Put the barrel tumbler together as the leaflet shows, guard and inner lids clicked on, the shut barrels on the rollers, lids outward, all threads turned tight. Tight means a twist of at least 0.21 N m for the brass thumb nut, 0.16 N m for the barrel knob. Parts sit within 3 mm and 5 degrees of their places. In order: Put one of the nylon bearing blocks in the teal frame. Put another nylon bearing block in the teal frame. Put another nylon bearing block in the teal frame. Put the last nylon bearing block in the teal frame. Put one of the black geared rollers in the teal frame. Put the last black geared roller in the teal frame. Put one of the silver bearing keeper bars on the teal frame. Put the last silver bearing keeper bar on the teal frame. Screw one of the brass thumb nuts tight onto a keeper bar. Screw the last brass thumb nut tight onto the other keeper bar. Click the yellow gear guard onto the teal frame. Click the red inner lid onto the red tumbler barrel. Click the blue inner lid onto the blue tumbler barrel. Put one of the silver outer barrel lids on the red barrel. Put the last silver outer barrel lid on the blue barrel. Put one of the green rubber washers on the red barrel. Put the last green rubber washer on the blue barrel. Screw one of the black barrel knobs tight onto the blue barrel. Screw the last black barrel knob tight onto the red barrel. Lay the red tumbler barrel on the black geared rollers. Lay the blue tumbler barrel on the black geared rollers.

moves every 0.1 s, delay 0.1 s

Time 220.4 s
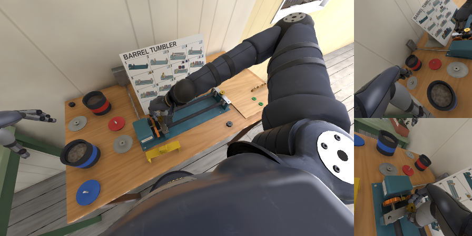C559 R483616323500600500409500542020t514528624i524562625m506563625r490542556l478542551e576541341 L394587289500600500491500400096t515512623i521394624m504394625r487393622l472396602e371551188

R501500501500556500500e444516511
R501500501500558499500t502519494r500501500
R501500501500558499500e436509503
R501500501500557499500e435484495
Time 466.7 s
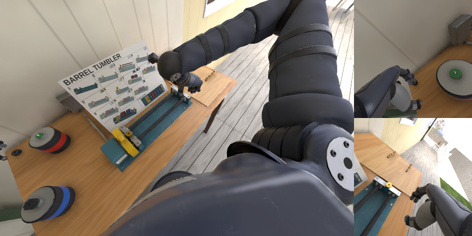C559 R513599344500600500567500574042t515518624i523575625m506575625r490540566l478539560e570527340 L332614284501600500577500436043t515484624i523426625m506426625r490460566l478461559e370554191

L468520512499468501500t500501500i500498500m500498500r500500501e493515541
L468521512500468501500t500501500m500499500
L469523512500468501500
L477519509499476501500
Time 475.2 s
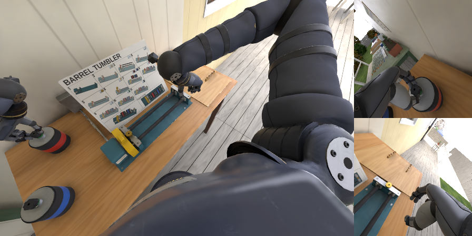C559 R513599344500600500567500574042t515518624i523575625m506575625r490540566l478539560e570527340 L357611301500600500585500553022t515474624i523436625m506437625r490457556l478458550e369555235

L500501500t501482495i499510497m500508497
L500502500500504500500t501481495
L500502500500523500500
L500502501500544500500
L500502500500555500500
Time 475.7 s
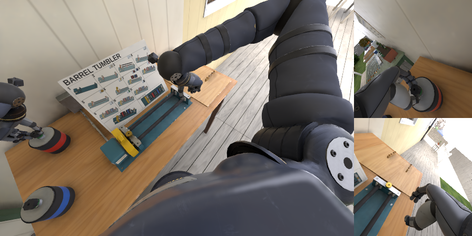C559 R513599344500600500567500574042t515518624i523575625m506575625r490540566l478539560e570527340 L356611301500600500595500532022t515473624i524436625m507437625r490457556l478458550e368554232

L500502501500557500500
L501502501500557500500
L502502501500556500500e501493453
L502502501501551499500
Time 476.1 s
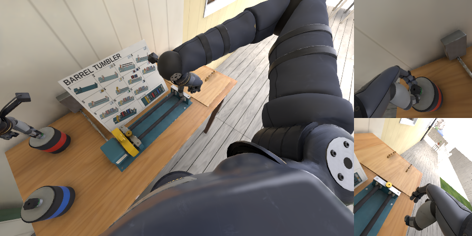C559 R513599344500600500567500574042t515518624i523575625m506575625r490540566l478539560e570527340 L356611302500600499587500450022t515473624i524436625m507437625r490457556l478458550e366553212

L502502501501546499500
L502502500501542500500
L501502500501539500500
L501502500500537499500t503481495
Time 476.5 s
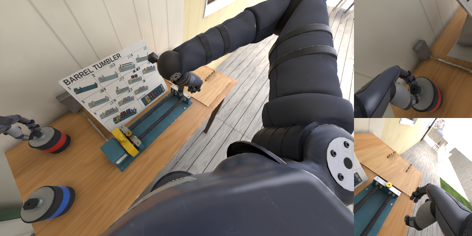C559 R513598344500600500567500574042t515518624i523575625m506575625r490540566l478539560e570527340 L357611302499600500537500407022t514473624i524436625m507436625r490457556l478458550e368552200

L501502500500537500500
L501502500500538500500
L502502499500538499500
L502502500500540499500
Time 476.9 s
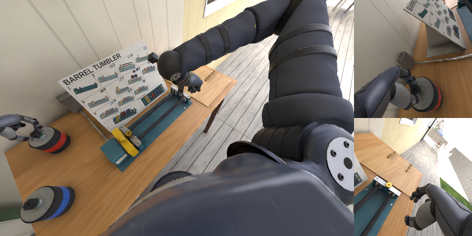C559 R513598344500600500567500574042t515518624i523575625m506575625r490540566l478539560e570527340 L357611302499600500482500402022t515473624i524436625m507436625r490457556l478458550e367552201

L501502499500548500500
L502502499500554500500
L502502499499557500500
L502502499499557500500
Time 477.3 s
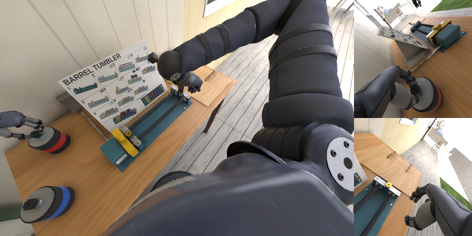C559 R513598344500600500567500574042t515518624i523575625m506575625r490540566l478539560e570527340 L357611302499600501422500438022t515473624i524436625m507437625r490457556l478458550e366555215

L501502499499557499500e510499561
Re500499500 L501502498499557500500
L501502498499557501500
L500502498498557500500
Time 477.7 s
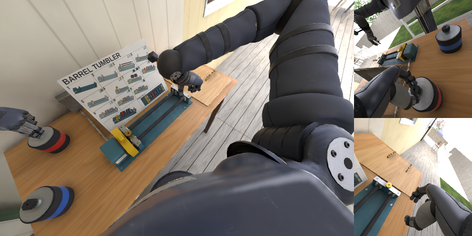C559 R513598344500600500567500574042t515518624i523575625m506575625r490540566l478539560e570527340 L357611301499600501402499518022t515474624i524436625m507437625r490457556l478458550e370555239

L500502498498554500500e514491535
L500502499499548500500e509483522
L500501498499531500500
L499502499499512500500
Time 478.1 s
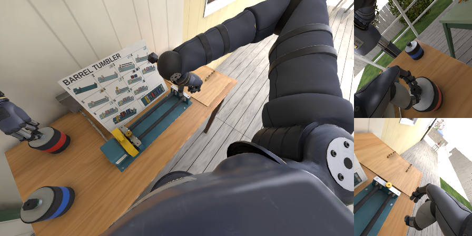C559 R513599344500600500567500574042t515518624i523575625m506575625r490540566l478539560e570527340 L357611301500600501440499580022t516474624i524436625m507437625r490457556l478458550e376551254

L499502499
hold
Lt501484496i499508498m499506498
Lt500494498i499503499m500502499
Lt500501500i500499500m500499500
Lt500502500i500498500m501498500
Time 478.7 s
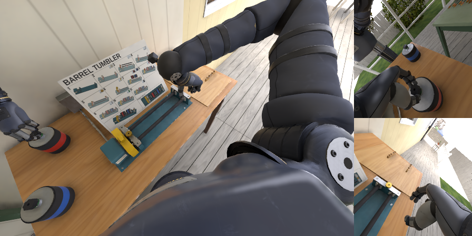C559 R513599344500600500567500574042t515518624i523575625m506575625r490540566l478539560e570527340 L357611301500600500444500583023t516475624i524436625m506437625r490457556l478458550e376550255

L500502499500497500500t500503500i500497500m500497500
L500501500500478500500t500503500i500496500m500496500
L500500500500456500500t500507500i500492500m500490500r500501502l500501501
L500500499500445500500t500504500r500502506l501502505
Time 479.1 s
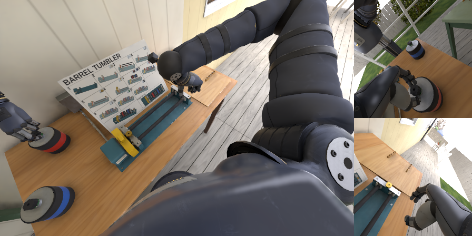C559 R513599344500600500567500574042t515518624i523575625m506575625r490540566l478539560e570527340 L357612301500600500426500567031t516478624i524432625m507433625r490457556l478458550e376551254

L499500499500443500500m500494500r500501504l500502504e484499461
L499499500501443500500i500498500r500501506l501501506
L500498501501443500500r500501505
L501499501501442500500t500499500r500501505l501501504
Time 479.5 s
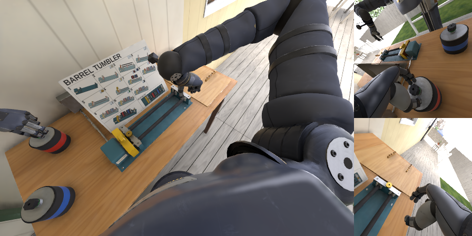C559 R513599344500600500567500574042t515518624i523575625m506575625r490540566l478539560e570527340 L357612302499600499401499488041t515482624i524426625m507425625r490459562l478460556e370552239

L501499500501443500500r500500502l500500502e492493439
L500499499502446500500r500500501l500500501
L500499499502450500500
L501499500501455500500
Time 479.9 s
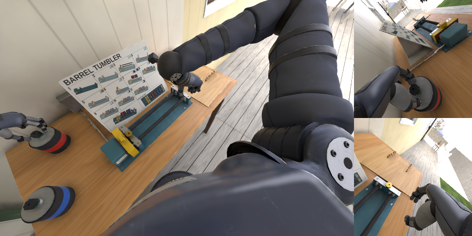C559 R513599344500600500567500574042t515518624i523575625m506575625r490540566l478539560e570527340 L357612302499600499442499418041t515481624i524425625m507425625r490460566l478461559e366550214

L501499501501461500500
L501499501501464500500
L500499500501465500500
L501500500501465500500
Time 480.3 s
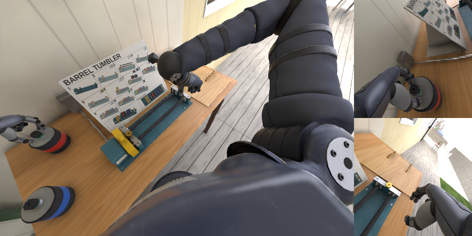C559 R513599344500600500567500574042t515518624i523575625m506575625r490540566l478539560e570527340 L357612302500600499498499400041t515481624i524425625m507425625r490460566l479461559e367549202

L501500500500465500500
L500500500500465500500
L499500501500462500500
L499500501500458501500e498496520
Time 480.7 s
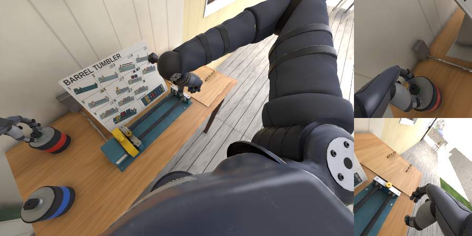C559 R513599344500600500567500574042t515518624i523575625m506575625r490540566l478539560e570527340 L357612301500600500548499413041t515481624i524425625m507425625r490460566l479461559e368549200

L499499500500454501500
L499499500500448500500
L500500500500444500500
L500501500499443500500
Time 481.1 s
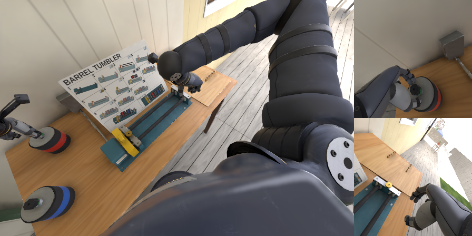C559 R513599344500600500567500574042t515518624i523575625m506575625r490540566l478539560e570527340 L356612302500600501594500467041t515481624i524425625m507425625r490460566l479461559e366548211

L500500500499451500500
L501500499498473500500
hold
hold
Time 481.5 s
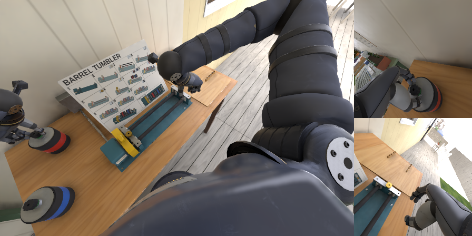C559 R513599344500600500567500574042t515518624i523575625m506575625r490540566l478539560e570527340 L357612301500600500597500522041t515481624i524425625m507425625r490460566l479461559e367549228

L500500499500500500500e501493502
hold
L501500501
hold
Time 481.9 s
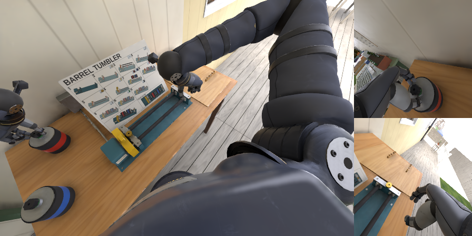C559 R513599344500600500567500574042t515518624i523575625m506575625r490540566l478539560e570527340 L356612301500600500597500522041t515481624i524425625m507425625r490460566l479461559e367548229

Lt500495500i500504500m500505500
L499499499
L499498500t499495500i500504500
L499497500500501500500t499496500i500504500m500505500
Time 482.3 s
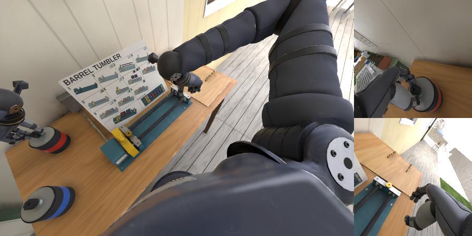C559 R513599344500600500567500574042t515518624i523575625m506575625r490540566l478539560e570527340 L356612301500600500597500522033t516477624i524429625m507430625r490460566l479461559e367548229

L499498500t500496500i500504500
Lt500501500i500504500m500505500
Li500504500m500505500
L499501499i500504500m500505500
